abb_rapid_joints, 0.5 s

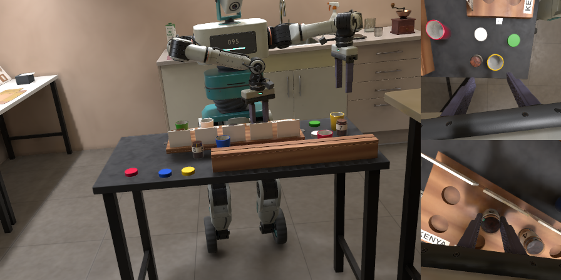R joints 98 2 -108 93 98 -72 73, 385 54 50, 0 0 -100, 28 -96 0, 42. L joints 117 76 -106 107 99 -98 -54, 401 400 184, 0 0 -100, -100 -9 0, 74. Torso joints 357. Base. Camera 1979 -219 642, -93 4 -36, 8 99 -10
T_ROB_R: MoveAbsJ [98.2,1.5,-108.1,92.7,97.8,-72.1,72.7], vmax, fine, tool0;
T_ROB_R: g_MoveTo 41.6;
T_ROB_L: MoveAbsJ [117.0,75.7,-106.1,107.4,99.1,-97.8,-53.5], vmax, fine, tool0;
T_ROB_L: g_MoveTo 74.0;
Set_torso [356.7];
Set_base [0.0,0.0,0.0];

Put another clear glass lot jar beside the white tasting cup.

T_ROB_R: MoveAbsJ [98.2,1.5,-108.2,92.8,97.6,-72.0,72.8], vmax, fine, tool0;
T_ROB_R: g_MoveTo 59.6;
